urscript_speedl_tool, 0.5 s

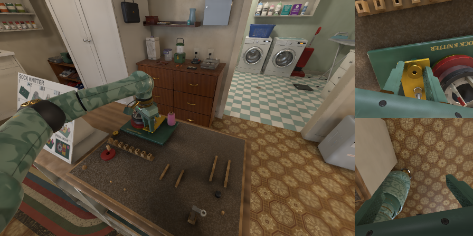R 447 236 23, 0 100 -1, 91 0 -41, 110. L -130 400 462, 0 100 0, -69 0 72, 35. Base. Camera 469, 0 60 80, 100 0 0

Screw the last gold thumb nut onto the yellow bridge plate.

speedl(in_tool([0.000, 0.000, 0.000, 0.00, 0.00, 0.00]), a=5) # right
rq_move(0) # right
speedl(in_tool([0.001, 0.002, -0.047, 0.00, 0.00, -0.10]), a=5) # left
rq_move(175) # left
set_base([0.000, 0.000, 0.000])
